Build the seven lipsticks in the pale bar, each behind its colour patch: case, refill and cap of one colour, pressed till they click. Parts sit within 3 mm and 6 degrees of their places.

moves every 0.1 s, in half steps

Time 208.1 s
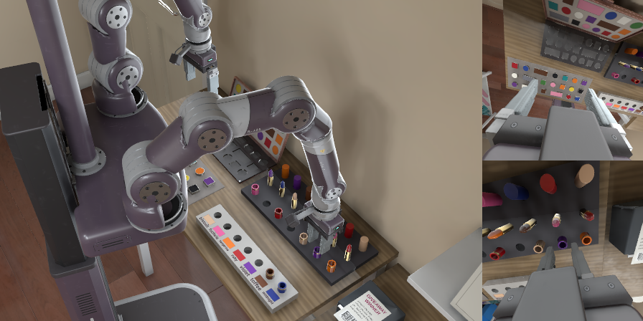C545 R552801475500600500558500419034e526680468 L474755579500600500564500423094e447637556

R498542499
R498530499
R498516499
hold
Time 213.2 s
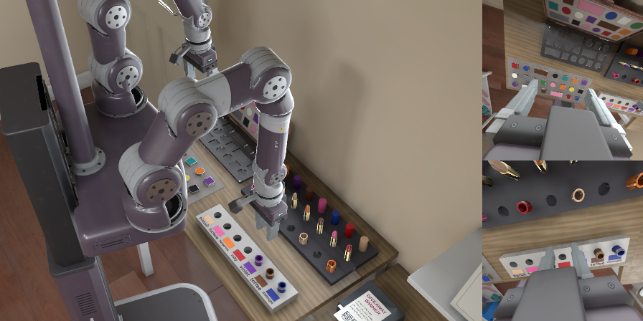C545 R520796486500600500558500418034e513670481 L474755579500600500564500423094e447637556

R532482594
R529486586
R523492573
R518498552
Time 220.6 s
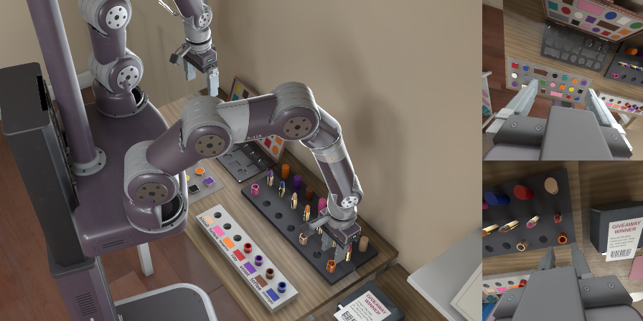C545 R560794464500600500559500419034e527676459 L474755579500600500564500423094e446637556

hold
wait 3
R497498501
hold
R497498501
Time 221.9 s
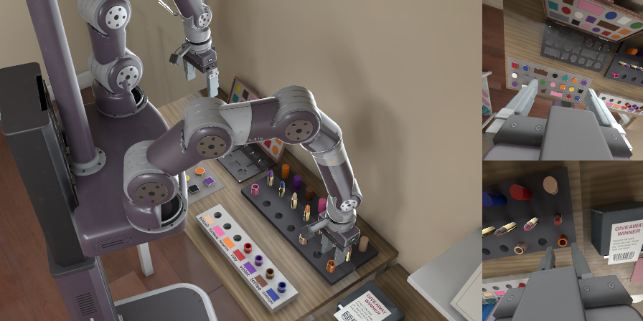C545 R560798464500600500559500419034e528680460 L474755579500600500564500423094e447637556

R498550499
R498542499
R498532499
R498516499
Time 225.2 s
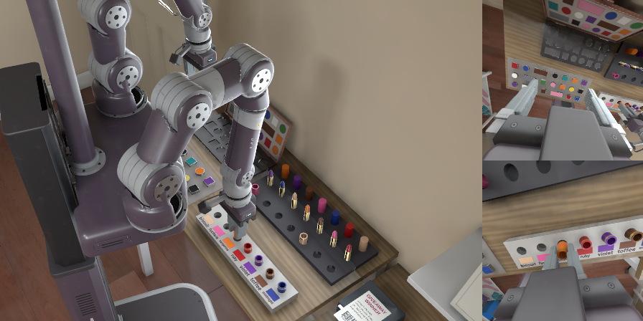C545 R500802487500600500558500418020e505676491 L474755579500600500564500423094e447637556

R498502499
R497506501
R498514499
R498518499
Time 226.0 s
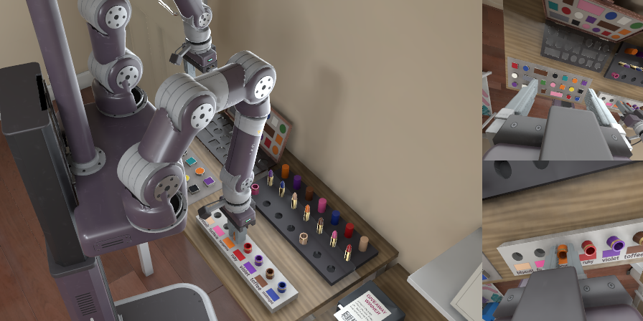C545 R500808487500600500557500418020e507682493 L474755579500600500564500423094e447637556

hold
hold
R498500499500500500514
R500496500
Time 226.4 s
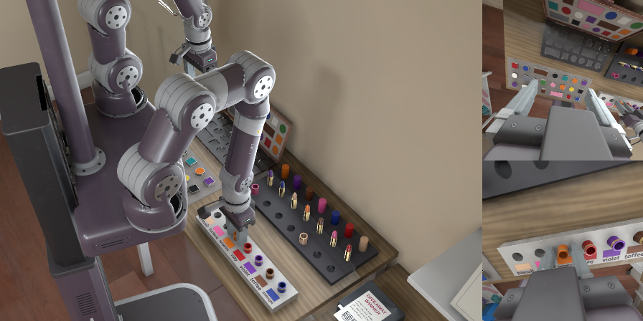C545 R500808488500600500557500418034e507682493 L474755579500600500564500423094e447637556

R500476506
R504456517
R511450543
R518452569500498500500
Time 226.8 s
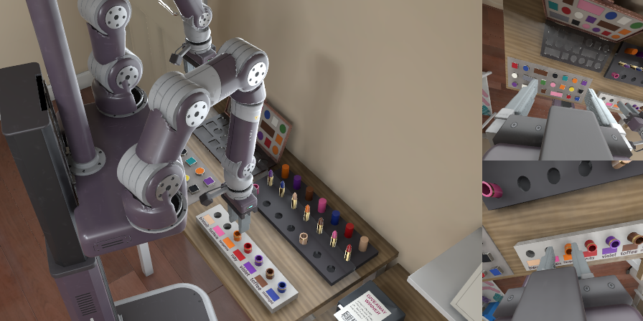C545 R502799494501600500557500418034e503674494 L474755579500600500564500423094e447637556

R524462587e475466531 Le498500499
R529472597
R529482601
R530486600500498500500
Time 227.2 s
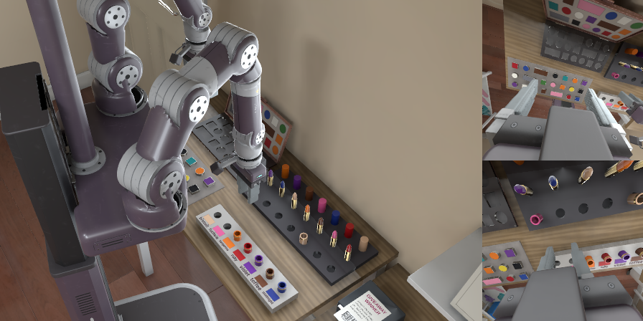C545 R508794515500600499558499418034e498669500 L474755579500600500564500423094e447637556

R524490589
R519494572
R514500553
R510504534
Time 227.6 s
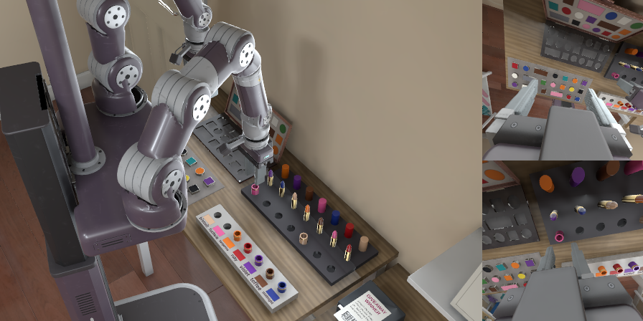C545 R512793529500600499558500419034e496672506 L474755579500600500564500423094e446637556

R504504517
hold
hold
hold
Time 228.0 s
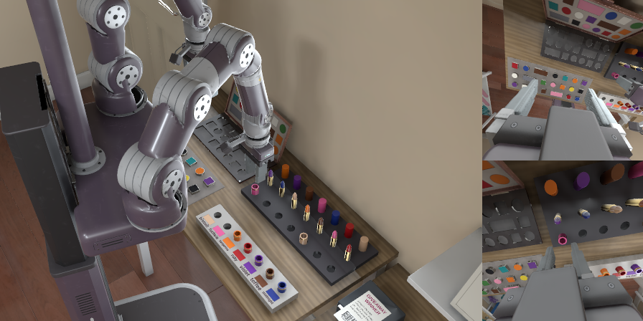C545 R512794530500600500558500419034e496673507 L474755579500600500564500423094e446637556

hold
hold
R500500496
hold
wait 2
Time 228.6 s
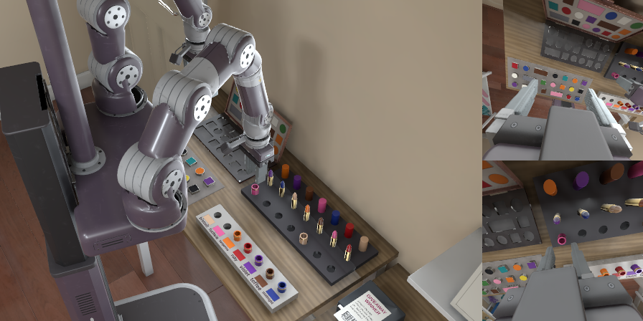C545 R512794530500600500558500419034e497673507 L474755579500600500564500423094e446637556

R498518499
R498540499
R498552499
R499552497
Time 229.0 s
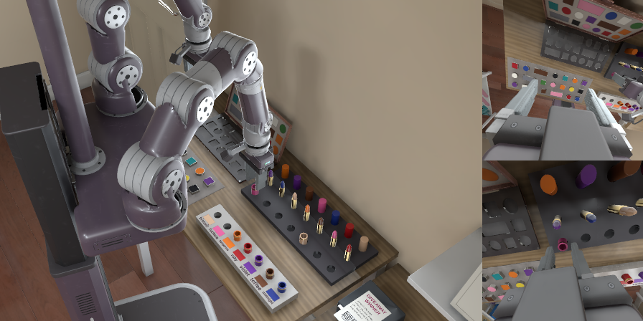C545 R512803530500600500558500419034e498680509 L474755579500600500564500423094e446637556

R497544497
R497532497
R499514497
R499504497
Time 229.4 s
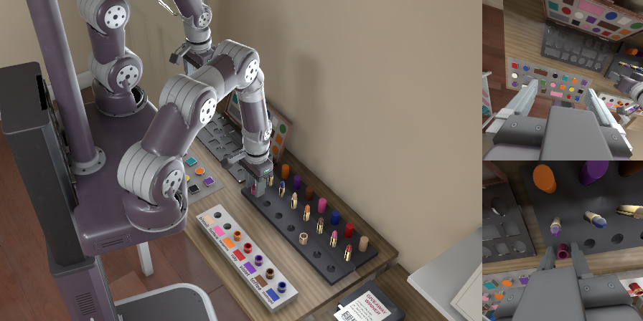C545 R512808530500600500558500419034e499686511 L474755579500600500564500423094e446637556

hold
hold
R499498497500500500481
hold
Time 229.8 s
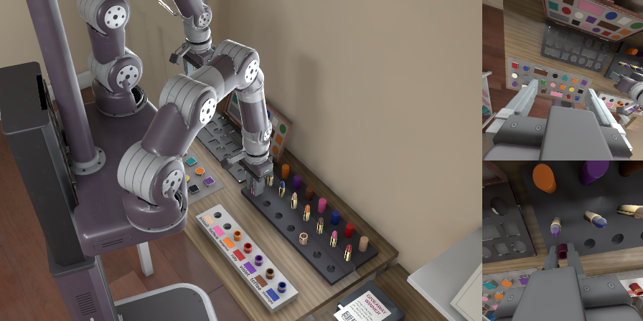C545 R512809530500600500558500419020e499686511 L474755579500600500564500423094e446637556

hold
hold
R501494498500500500492
R501482498
R498466495
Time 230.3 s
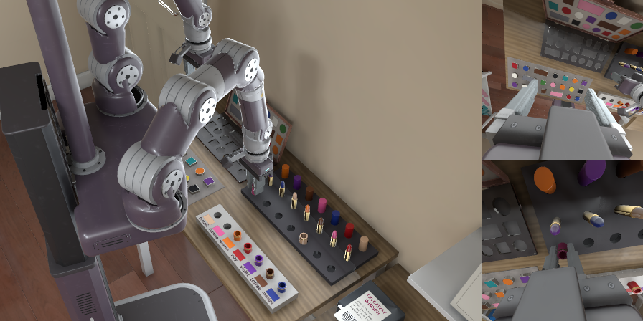C545 R512806530500600500558500419020e499685510 L474755579500600500564500423094e446637556

R487458478
R475458458
R461468434
R452480415
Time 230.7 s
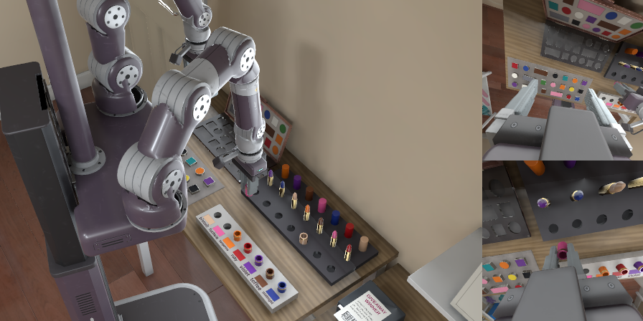C545 R506799520500600500558500419020e497675506 L474755579500600500564500423094e446637556

R447490404500502500500
R447496404
R453502415e504498491 Le498500499
R461508434
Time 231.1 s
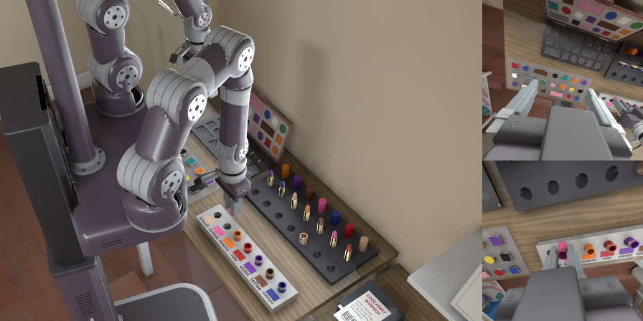C545 R496799502500600500558500418020e496672502 L474755579500600500564500423094e446637556

R473518453
R483520472
R492514486
hold
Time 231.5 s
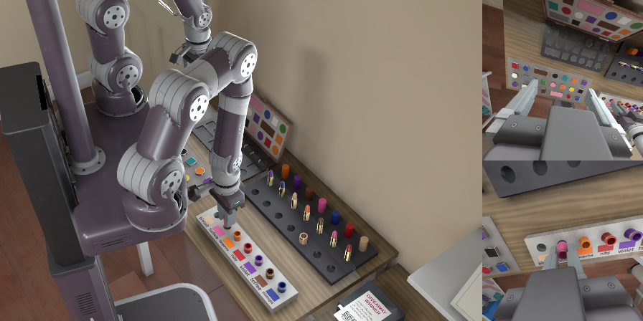C545 R493802497500600500558500418020e497676502 L474755579500600500564500423094e446637556

hold
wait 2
R498502499
R496508499
R496514499
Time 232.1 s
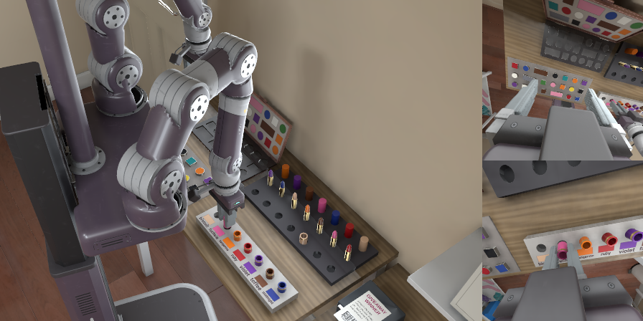C545 R493803497500600500558500418020e498677503 L474755579500600500564500423094e446637556

R498518499
R499520497
R499518497
R499512497
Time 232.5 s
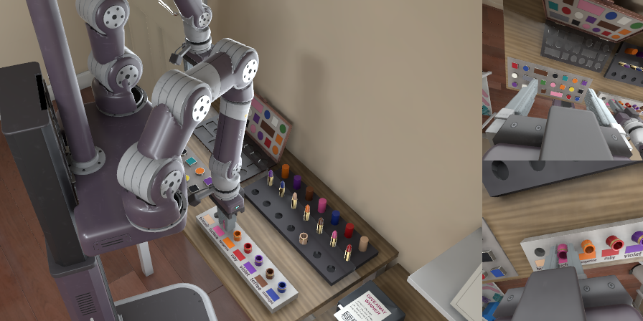C545 R493807497500600500558500418020e498681504 L474755579500600500564500423094e446637556

hold
hold
hold
R499500497500500500514
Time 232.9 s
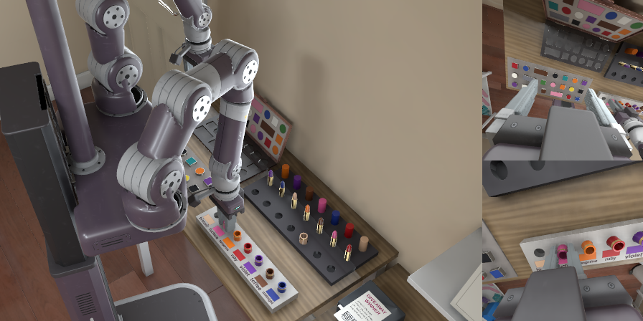C545 R493808497500600500558500418022e499682504 L474755579500600500564500423094e446637556

R501496498
R503476497
R510458495
R538456491
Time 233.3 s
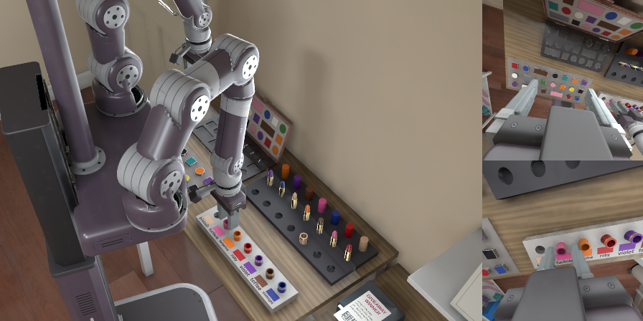C545 R495802497500600500558500418034e498677502 L474755579500600500564500423094e446637556

R568464486
R587472480
R596478479
R596480479
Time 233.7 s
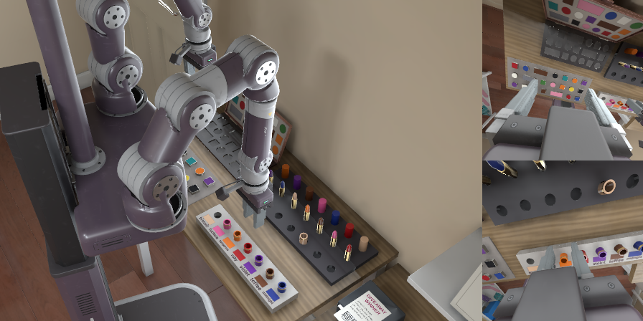C545 R514796493500600500558500418034e508670491 L474755579500600500564500423094e446637556

R596482479500498500500
R596484479
R597486478
R587490480
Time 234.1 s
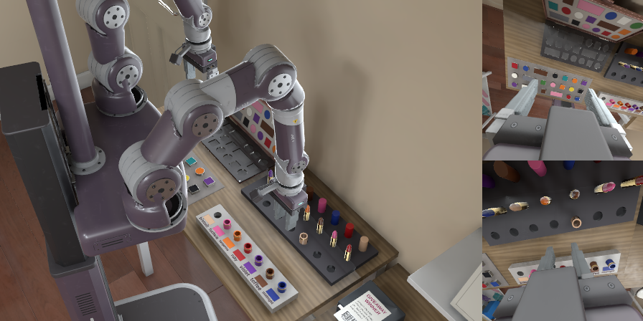C545 R534793488499600500558501419034e516669480 L474755579500600500564500423094e446637556

R573494483
R554500489
R533506492
R517504496
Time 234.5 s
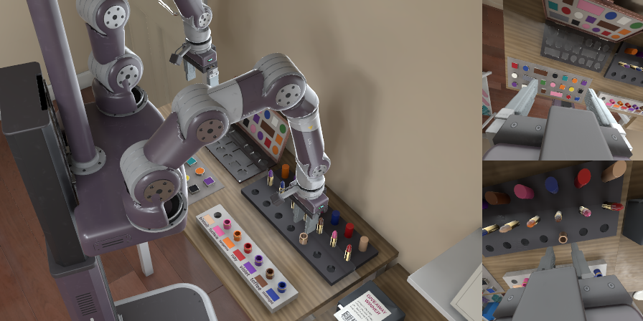C545 R544794486499600500558500419034e520672476 L474755579500600500564500423094e446637556

R505500498
hold
hold
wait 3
R497500501
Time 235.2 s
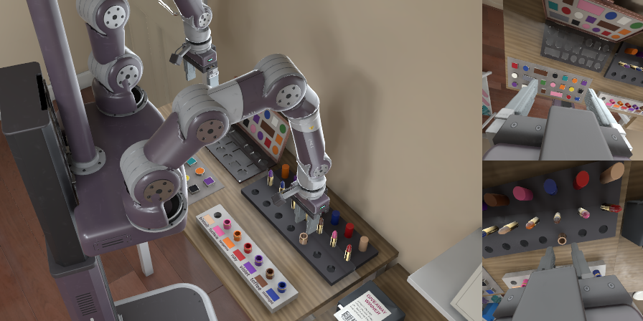C545 R544794486500600500558500419034e521672476 L474755579500600500564500423094e446637556

hold
hold
hold
R496518499
R496540499
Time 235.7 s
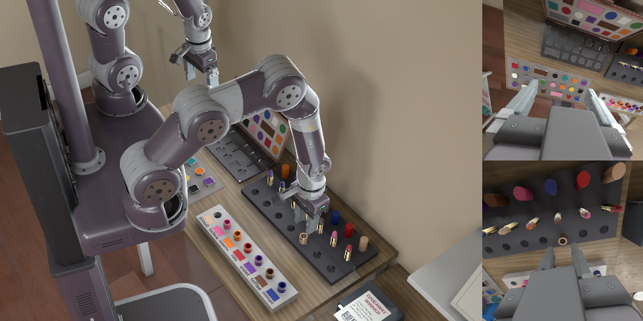C545 R544795486500600500558500419034e521673477 L474755579500600500564500423094e446637556

R496552499
R499552497
R499544497
R498532499
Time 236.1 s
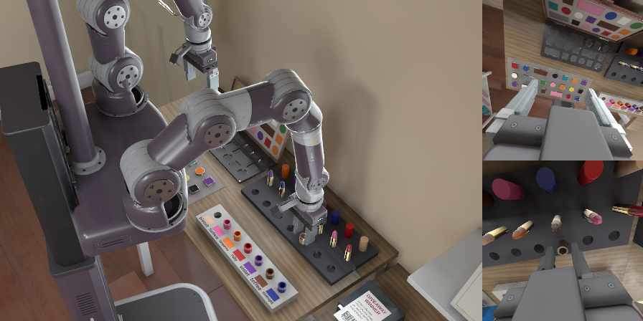C545 R544806486500600500558500419034e525683478 L474755579500600500564500423094e446637556

R498516499
hold
hold
R498498499500500500481
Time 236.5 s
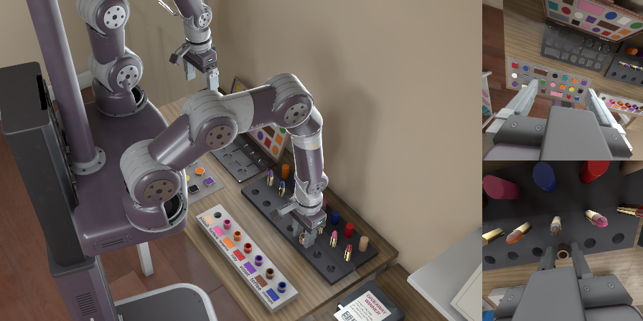C545 R544808486500600500558500419034e525685478 L474755579500600500564500423094e446637556

R498498499
hold
hold
R498496499500500500492
R498482499
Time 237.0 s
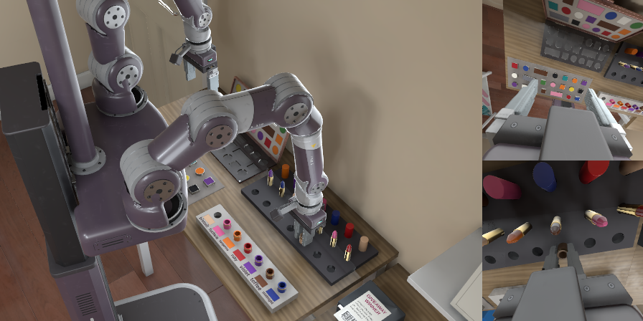C545 R544808486500600500558500419020e525685478 L474755579500600500564500423094e446637556

R496466500
R476460506
R453462516
R426470525
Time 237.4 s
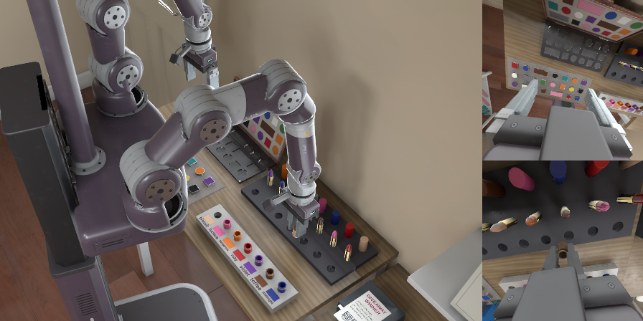C545 R537800489500600500558500419020e521677480 L474755579500600500564500423094e446637556

R408480533
R399488534
R397494533
R399496534500502500500
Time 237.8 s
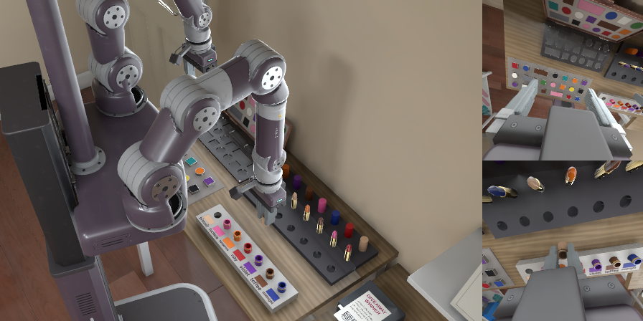C545 R516798496500600500558500419020e511672489 L474755579500600500564500423094e446637556

R399496534
R401498534
R403500535
R413504531
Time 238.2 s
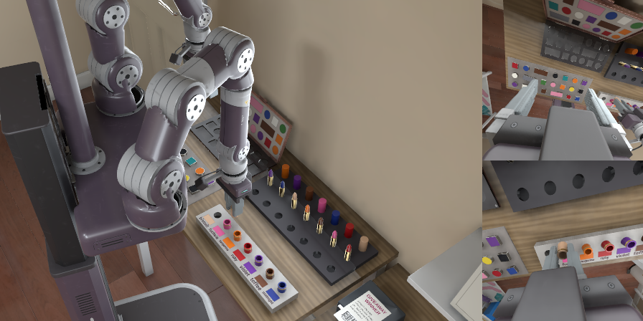C545 R496798504501600499558499418020e496672501 L474755579500600500564500423094e446637556

R429510524
R451518515
R470520510
R486514503
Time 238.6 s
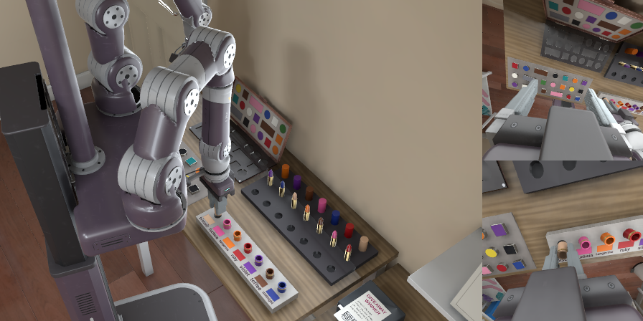C545 R486802507500600500558500418020e487675507 L474755579500600500564500423094e446637556

hold
Re511502528
Re511500528
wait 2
R498502499
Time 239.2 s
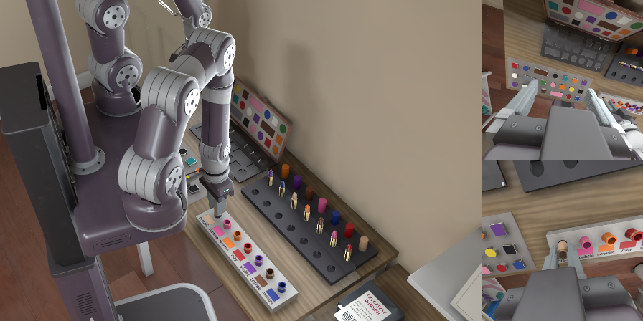C545 R486802507500600500558500418020e487676508 L474755579500600500564500423094e446637556

R498508499
R499514497
R499518497
R499520497
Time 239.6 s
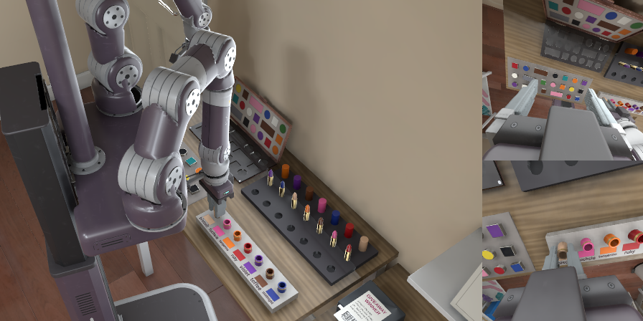C545 R486805507500600500558500418020e487679509 L474755579500600500564500423094e446637556

R499520497
R499512497
hold
hold
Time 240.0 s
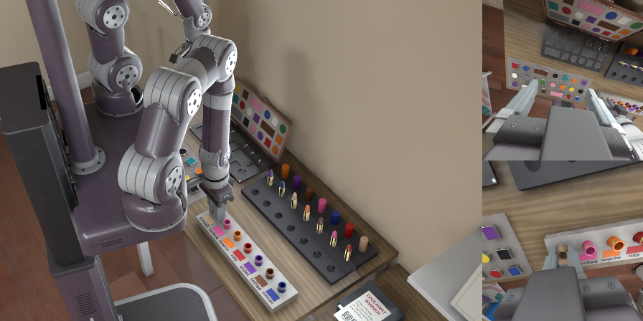C545 R486808507500600500558500418020e487681510 L474755579500600500564500423094e446637556

R500500500500500500514
R502498501
R521488508
R542478519
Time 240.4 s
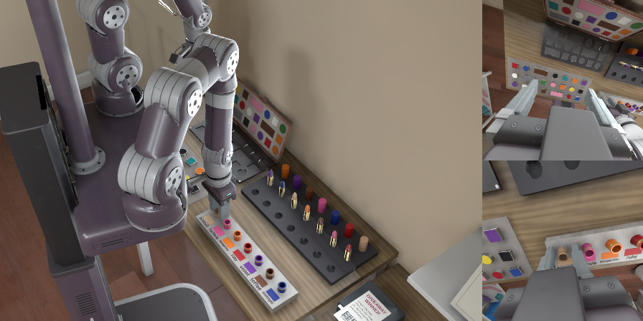C545 R489806509500600500558500418034e488680509 L474755579500600500564500423094e446637556

R565472527
R579470535
R588468539
R592466540
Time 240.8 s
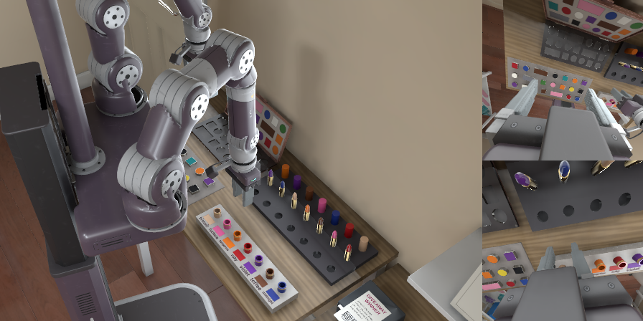C545 R506800516499600500558500418034e496675504 L474755579500600500564500423094e446637556

R595464541500498500500
R594466541
R582474536
R569482531
